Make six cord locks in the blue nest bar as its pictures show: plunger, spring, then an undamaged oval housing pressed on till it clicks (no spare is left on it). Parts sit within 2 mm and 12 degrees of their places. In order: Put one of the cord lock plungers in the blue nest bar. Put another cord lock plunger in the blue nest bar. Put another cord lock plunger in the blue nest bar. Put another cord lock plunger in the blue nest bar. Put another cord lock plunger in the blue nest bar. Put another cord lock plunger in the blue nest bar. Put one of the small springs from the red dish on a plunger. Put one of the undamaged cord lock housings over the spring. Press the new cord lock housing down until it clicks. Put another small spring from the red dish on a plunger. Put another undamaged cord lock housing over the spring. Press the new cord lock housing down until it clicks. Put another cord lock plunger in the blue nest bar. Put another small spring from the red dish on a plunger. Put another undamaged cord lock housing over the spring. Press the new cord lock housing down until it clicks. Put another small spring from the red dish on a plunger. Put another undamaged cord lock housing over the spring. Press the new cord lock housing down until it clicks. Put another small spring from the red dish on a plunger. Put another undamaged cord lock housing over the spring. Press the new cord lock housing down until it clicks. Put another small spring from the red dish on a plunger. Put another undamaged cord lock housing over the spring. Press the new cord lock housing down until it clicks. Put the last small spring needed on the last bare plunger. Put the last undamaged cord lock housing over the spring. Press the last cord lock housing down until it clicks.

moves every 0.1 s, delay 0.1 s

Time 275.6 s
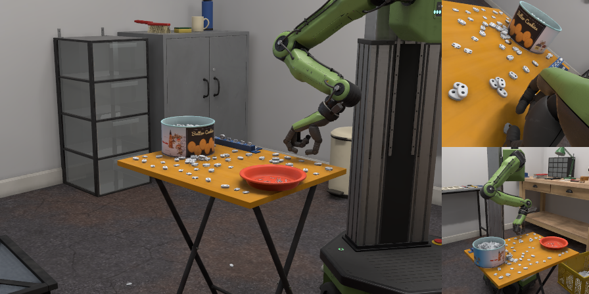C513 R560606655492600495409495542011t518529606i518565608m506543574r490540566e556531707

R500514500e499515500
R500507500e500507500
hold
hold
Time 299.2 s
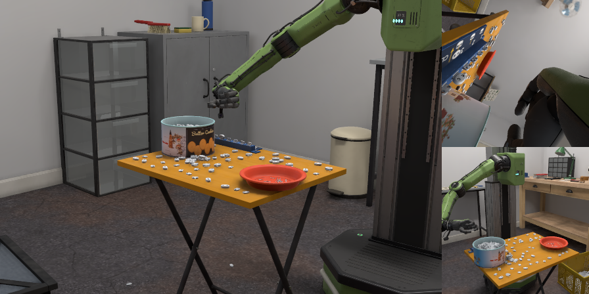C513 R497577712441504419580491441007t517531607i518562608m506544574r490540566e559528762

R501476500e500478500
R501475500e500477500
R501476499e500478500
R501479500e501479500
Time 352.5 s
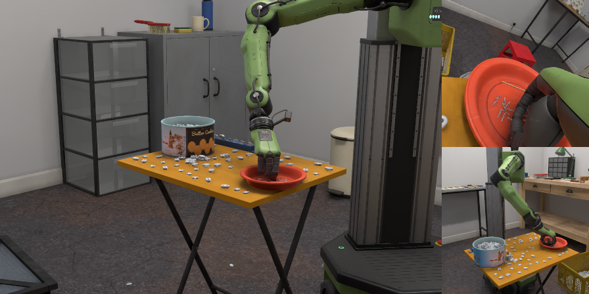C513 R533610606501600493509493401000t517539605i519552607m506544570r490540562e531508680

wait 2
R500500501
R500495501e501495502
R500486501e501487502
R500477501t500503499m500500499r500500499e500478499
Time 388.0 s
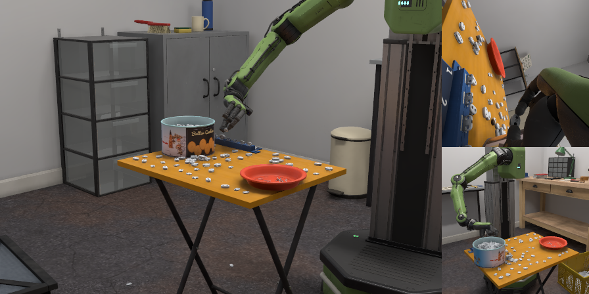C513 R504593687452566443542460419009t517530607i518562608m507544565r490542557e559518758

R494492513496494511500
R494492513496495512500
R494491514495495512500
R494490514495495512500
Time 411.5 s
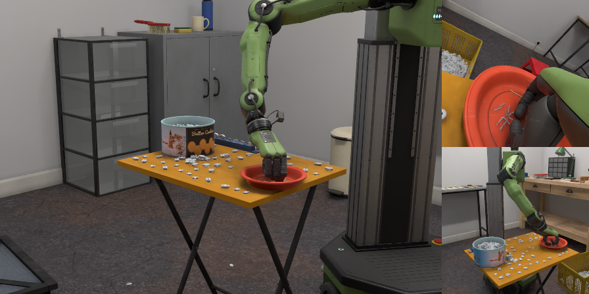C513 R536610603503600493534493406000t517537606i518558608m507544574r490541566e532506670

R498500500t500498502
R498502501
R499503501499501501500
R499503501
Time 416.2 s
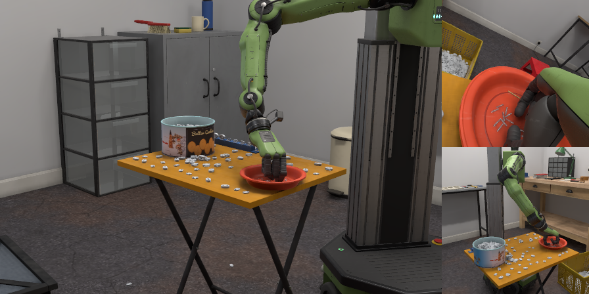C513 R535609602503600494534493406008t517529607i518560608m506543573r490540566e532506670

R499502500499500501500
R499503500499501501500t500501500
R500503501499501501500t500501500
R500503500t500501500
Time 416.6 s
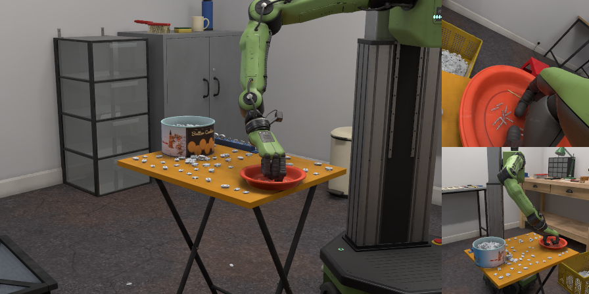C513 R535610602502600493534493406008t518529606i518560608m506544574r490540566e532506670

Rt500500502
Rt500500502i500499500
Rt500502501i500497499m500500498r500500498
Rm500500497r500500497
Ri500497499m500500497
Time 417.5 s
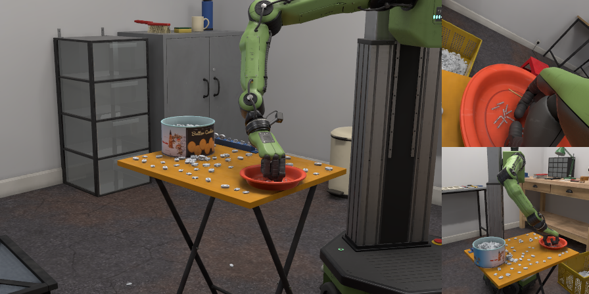C513 R535610602502600493534493406000t517535604i519556606m506543569r490540561e532506670

Rt500501501
hold
Rt500501501i500498500
Rt500502501m500501499r500501499
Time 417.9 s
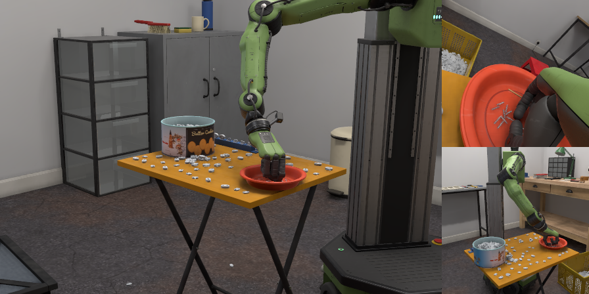C513 R535610602502600493534493406000t517536604i519554606m506543567r490541559e532507670

Ri500498500
Ri500498500m500501499
Rt500501500m500500499r500500499
Ri500498500
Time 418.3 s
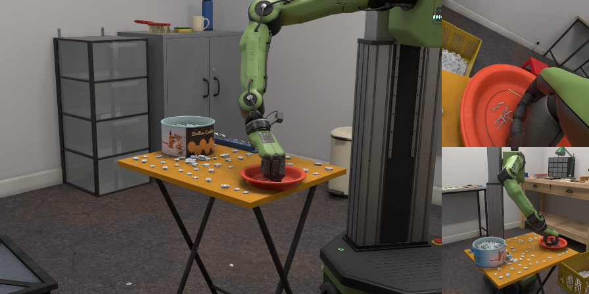C513 R535610602502600493534492406000t517538604i519552606m506544566r490542559e532507670

Rt500501500
hold
hold
Rt500502500i500498500
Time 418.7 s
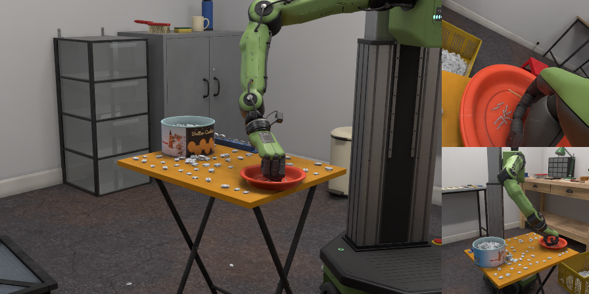C513 R535610602502600493534492406000t517539604i519552606m506544565r490542558e532507670

Rm500501499r500501499
Rt501502500
Rt501502500i501497500m500501499
Rm500500499
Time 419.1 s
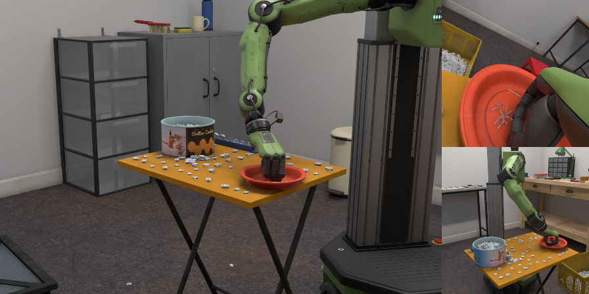C513 R535610602502600493534492406000t517539605i519551606m506545564r490543557e532507670

Ri500497499r500500499
Rt500503499i500497499
hold
R500501501
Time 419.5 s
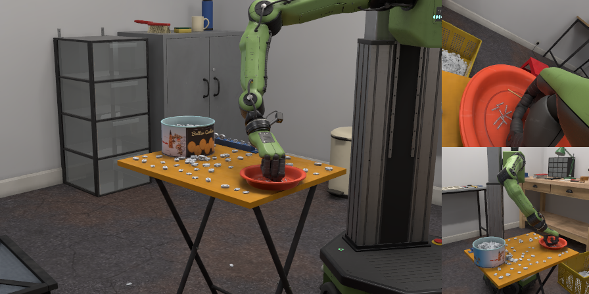C513 R535610602502600493534492406000t517539605i520550606m506545563r490543556e532507670

R500497501e500497502
R500489501e500489502
R500480501e500481500
R501473500t500504499e499475497
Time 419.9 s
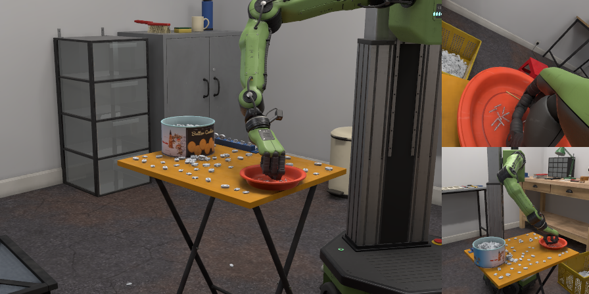C513 R534607602502600493534492406000t517539605i520550607m506545563r490543556e532505671

R501506500e503506510
Rt501504499e501518503
R499514499i501496498
Rt501504498
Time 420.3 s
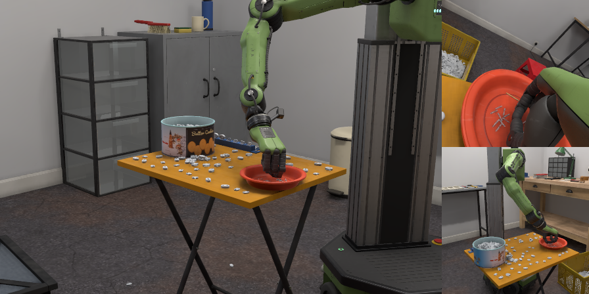C513 R535607602502600492534492406000t517540606i520550607m506545563r490543556e533504672

Ri500496498
R501499501t500502499i499498499
R500503500t500501499i499499499m500500502r500499502e500503500
R500507500i500499499m500499503r500499503e500506500
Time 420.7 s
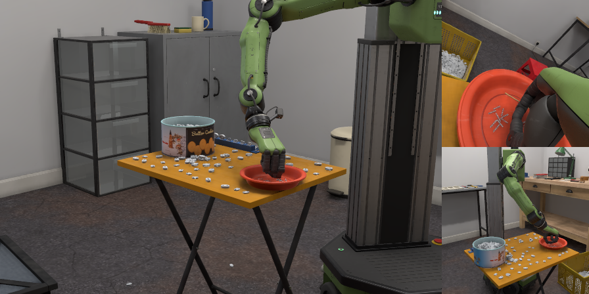C513 R535607602502600493534492406000t517539606i519550607m506545563r490543556e532504671

Rm500499503r500499503e500506500
R500501500m500500503r500499502
Rm500500502
Rr500500501
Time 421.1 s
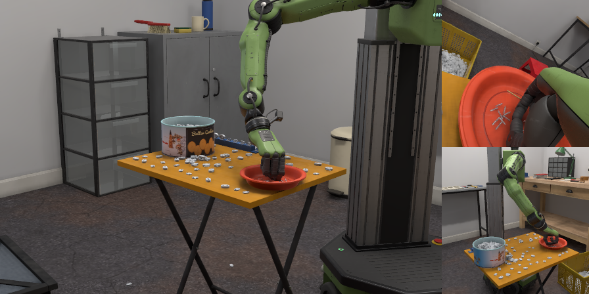C513 R534609602502600493534492406000t517539606i519551607m506544567r490541559e532505671

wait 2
Rt500501500i500500499m500500501r500500501
Rt500497500i499505500m500500502r500499503
Rt500494501i499509501m500500502r500499505
Rt500493501i499509501m500500502r500499505
Rm500500502
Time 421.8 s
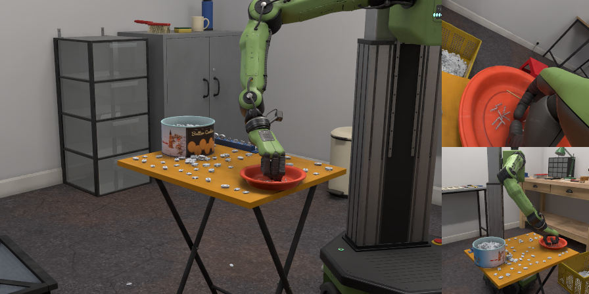C513 R534609602502600493534492406000t517535606i518558608m506544569r490540564e532505671

Rt500498500m500500502
Rm500500502
Rm500500502
Rm500500502
Rm500500502
hold
R501497500
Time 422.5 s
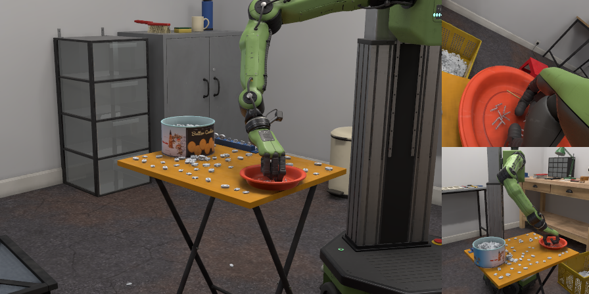C513 R534609602502600493534492406006t517532606i518562608m506543574r490540566e532505671

R500490500e500490500
R500482500e500482500
R500478500e500478500
R501479500e500480500
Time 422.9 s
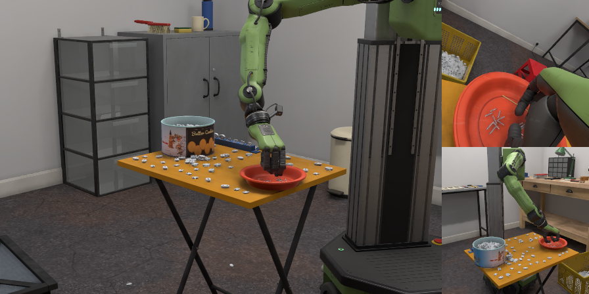C513 R534604602502600493534492406006t517532606i518562608m506543574r490540566e532501670

R501486501e500486501
hold
hold
hold
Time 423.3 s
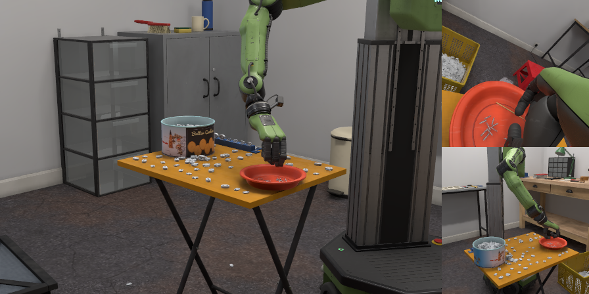C513 R535599602502600493534492406006t517532606i518562608m506543574r490540566e532495671

hold
R499501499501505501500t500502500i500497500
R498503499503509501500i500498499
R498503500502507501500t501505498i501495498m500500498r500500498
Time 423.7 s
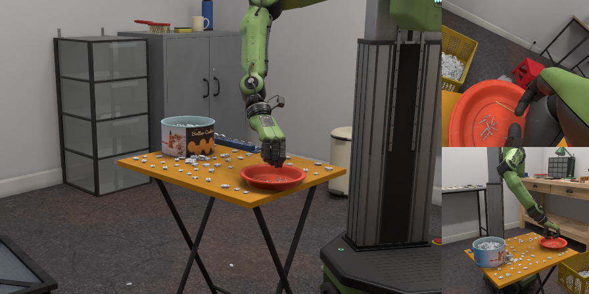C513 R534599602501600494530494405004t517533606i518560608m506543574r490540566e532495671

Rt501500500i500499500m499500500r499500500
R500500500t501502499i501496499m500500499r500500499
Rt500500501i500500501m500500501r500500501
Rt500501499i500498499
R500505500t499500501i499501501e500505500
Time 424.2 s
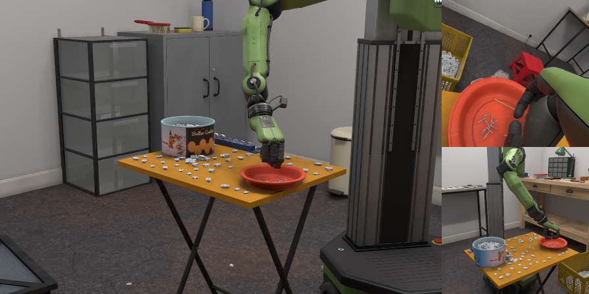C513 R534600602500600495526495403000t518536606i519557607m506543573r490540566e532496671

R500513500e500513500
R500520500e500520500
R500521499e500521499
R500517499e500517499
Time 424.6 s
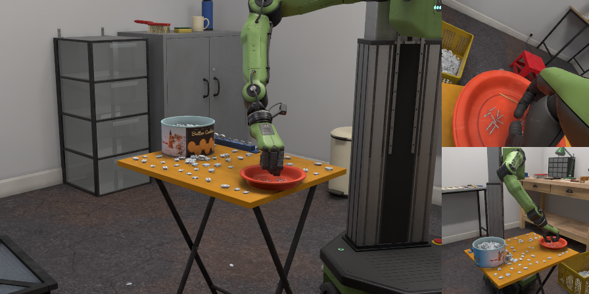C513 R534606602500600495526495403000t517536606i518558608m506543574r490540566e532500671

R500508500
hold
hold
R501500500
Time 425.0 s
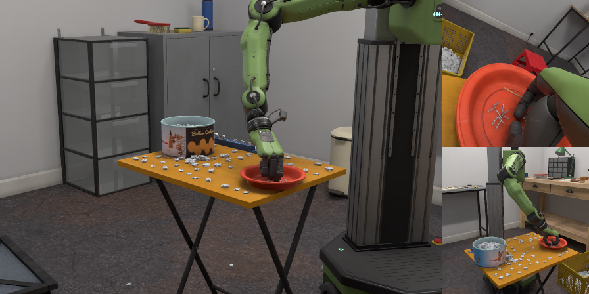C513 R534609602500600495526495404000t517536606i518558608m506543574r490540566e532505671

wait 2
R501500500
R503500501
R504500501501499499500
R504500501
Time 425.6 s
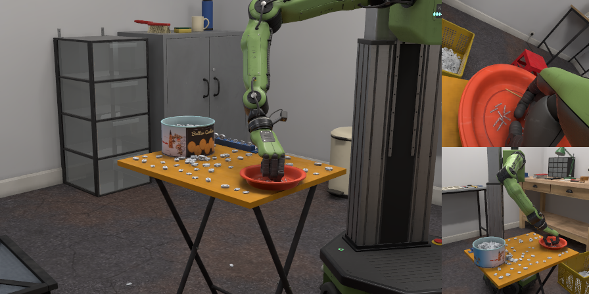C513 R535609602500600495526495404000t517536606i518558608m506543574r490540566e532505671

R504500501500499500500
R504500502500499500500
hold
hold
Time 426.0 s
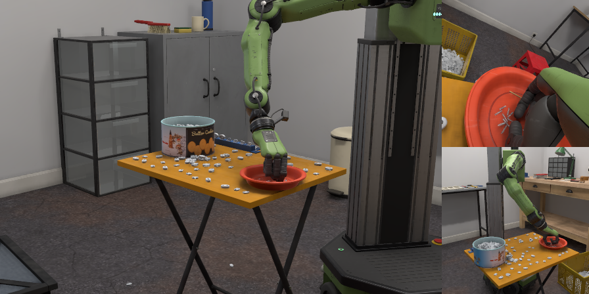C513 R536609603501600496527495404000t517536606i518558608m506543574r490540566e532505671

hold
hold
hold
R500502500
R500503500
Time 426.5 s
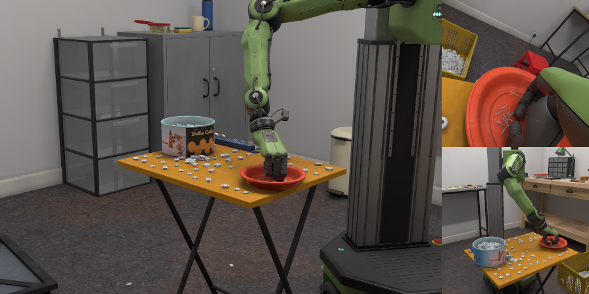C513 R536609603501600496527495404000t517536606i518558608m506543574r490540566e532504671

hold
hold
Rt500504501i500496501
hold
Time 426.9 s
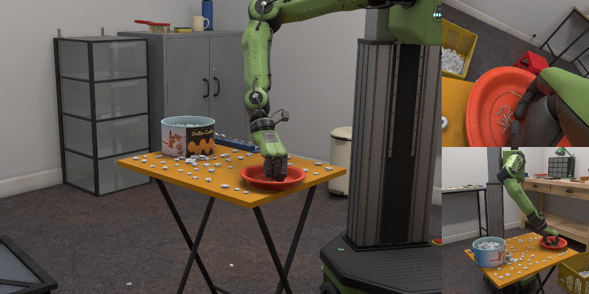C513 R536610603501600496527495404000t517536606i518557607m506543574r490540566e532505671

Ri500496500
Rt500503500i500496500
Rt500503500
Rt500500499i500499500
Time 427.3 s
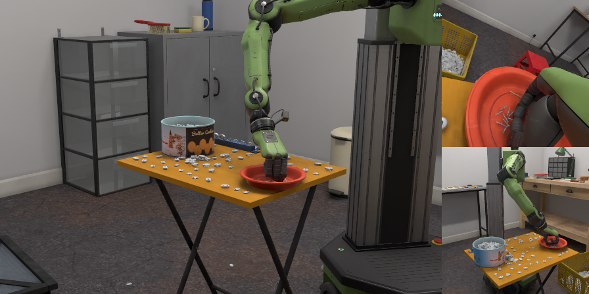C513 R536610603501600495527495404000t517540606i519553608m506543574r490540566e532505671

Rt501501499i501498499m500500498r500500497
Rm500500497
Rt500502499i500497499m500500497r500500497
Rt500502499m500500497r500500497
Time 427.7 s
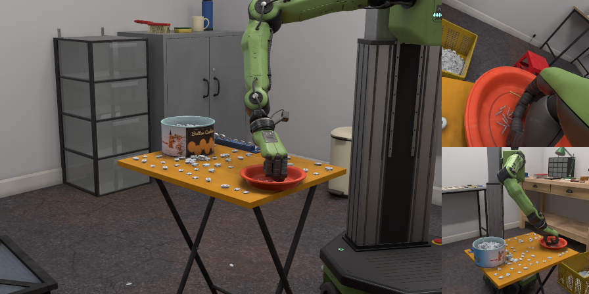C513 R536610603501600495527495404000t518540606i520553607m506543571r490540563e532505671

hold
Rm500500497r500501498
hold
hold
R500500501
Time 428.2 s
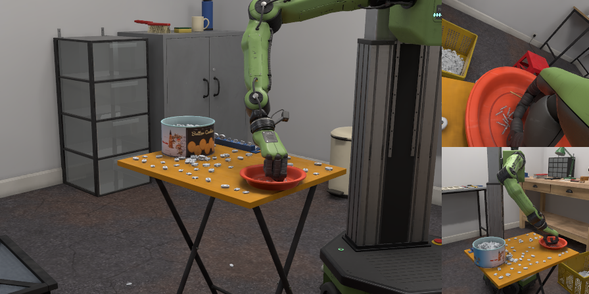C513 R536610603501600495527495404000t517540606i519553607m506543567r490541560e532505671

R500494501e500493500
R500486501e500485500
R500477501e500477498
R501471501e499472495
